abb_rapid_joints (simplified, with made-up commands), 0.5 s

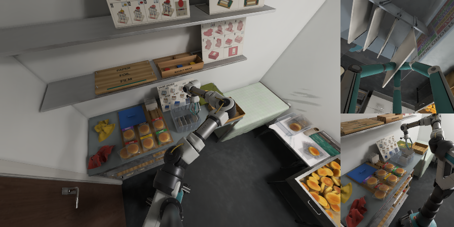R joints 58 126 -84 96 113 -90 108, 6 -719 182, -26 28 -92, -78 -62 3, 0, tips 0 -9 199, 4 2 199, -4 2 199. Torso joints 434. Base. Head -68 56. Camera 3 -78 1097, 21 -51 -84, -93 -37 0
MoveAbsJ [57.6,126.0,-83.8,95.6,112.9,-89.7,108.2], v10, fine, tool0;
g_MoveTo 0.0;
Set_thumb [0.0,-8.5,198.8];
Set_index [4.5,2.2,198.8];
Set_middle [-4.3,2.2,198.6];
Set_torso [434.5];
Set_base [0.0,0.0,0.0];
Set_head [-68.2,56.3];

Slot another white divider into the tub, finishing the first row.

MoveAbsJ [58.3,121.3,-93.2,93.8,111.7,-80.6,107.5], v150, fine, tool0;
g_MoveTo 0.6;
Set_thumb [0.0,3.2,194.8];
Set_index [-4.1,-7.8,194.6];
Set_middle [3.4,-6.8,194.6];
Set_base [0.1,0.0,0.0];
Set_head [-68.1,56.3];
